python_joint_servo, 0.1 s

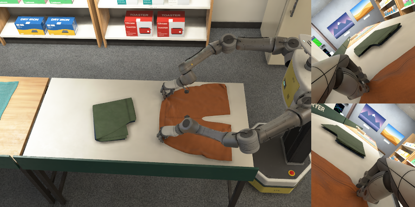R joints 86 28 -88 49 -124 42 -119, 874 -66 26, 24 0 -97, 97 0 24, 0, tips 17 42 134, 26 56 136, 6 55 135, -11 54 132. L joints 76 50 -96 74 36 -34 82, 871 267 26, 24 0 -97, -97 0 -24, 0, tips 17 -44 134, 25 -59 137, 5 -60 135, -11 -53 132. Torso joints 622. Base. Camera 780 1273 1693, 8 -60 -79, -100 -7 -4
right.servo_j([1.492, 0.494, -1.539, 0.864, -2.170, 0.725, -2.080])
right.gripper.move(0.000)
right.move_thumb(0.017, 0.042, 0.134)
right.move_index(0.026, 0.056, 0.136)
right.move_middle(0.006, 0.055, 0.135)
right.move_ring(-0.011, 0.054, 0.132)
left.servo_j([1.330, 0.870, -1.672, 1.300, 0.624, -0.595, 1.430])
left.gripper.move(0.000)
left.move_thumb(0.017, -0.044, 0.134)
left.move_index(0.025, -0.059, 0.137)
left.move_middle(0.005, -0.060, 0.135)
left.move_ring(-0.011, -0.053, 0.132)
torso.move(0.622)
base.move(0.000, 0.000, 0.000)

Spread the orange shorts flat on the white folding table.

right.gripper.move(0.027)
right.move_thumb(0.014, 0.024, 0.134)
right.move_index(0.026, 0.076, 0.136)
right.move_middle(0.006, 0.074, 0.135)
right.move_ring(-0.011, 0.079, 0.133)
left.gripper.move(0.028)
left.move_thumb(0.014, -0.024, 0.134)
left.move_index(0.025, -0.078, 0.136)
left.move_middle(0.006, -0.076, 0.135)
left.move_ring(-0.011, -0.077, 0.131)
